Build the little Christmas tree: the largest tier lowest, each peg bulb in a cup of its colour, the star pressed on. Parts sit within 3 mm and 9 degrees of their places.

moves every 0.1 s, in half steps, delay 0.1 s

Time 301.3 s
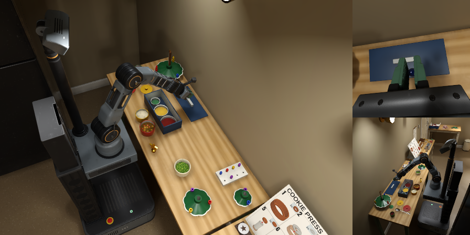C552 R535809541563571533547499412013e455720482

R465506609501488496500
R467506607503490497500
R467508609503490497500
R467508607503492497500
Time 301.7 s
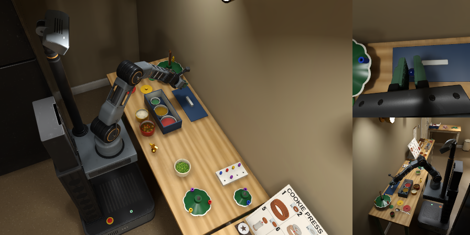C552 R527811564561569537553498416013e454726493

R470510606503492497500
R471510600505492497500
R475508584
R479506567504496499500
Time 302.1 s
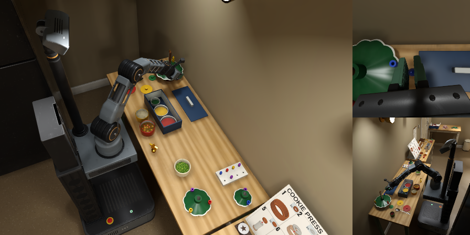C552 R521813586561567542558499419013e453734504

R487504538
R497502514
hold
hold
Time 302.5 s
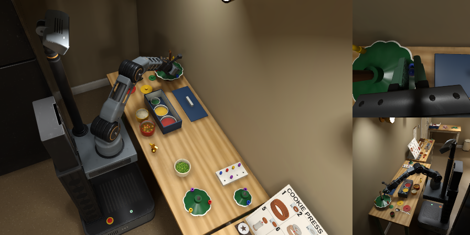C552 R518814595560566544559500420013e453739509

hold
R503500503
R506502508
R508502508
R506502508
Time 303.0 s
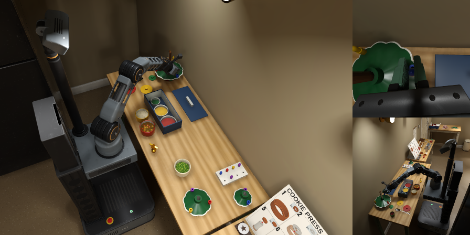C552 R519814596560566544559500420013e453739509

R506502508
R505506507
R503510503
R500510500
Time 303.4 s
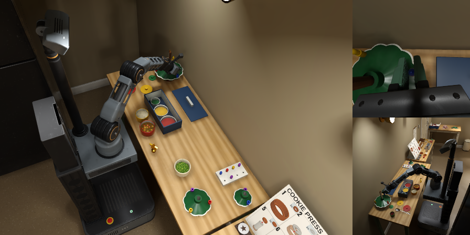C552 R520815598560566544560500420013e454741510

R500512500
R500512500
R500512500
R500510498
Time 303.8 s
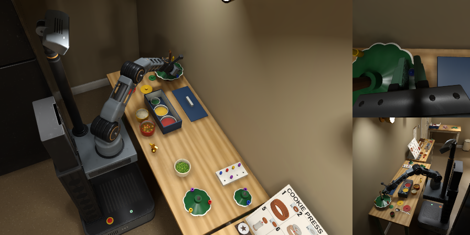C552 R520817598560566545559500420013e454743511

hold
hold
hold
R500500500
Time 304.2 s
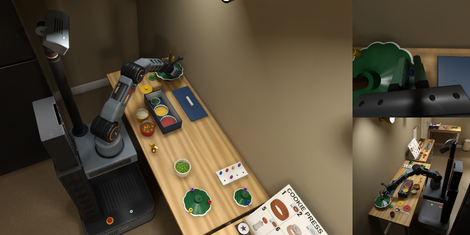C552 R520819598560566545560500420013e455743511

R500500500500500500515
hold
hold
hold
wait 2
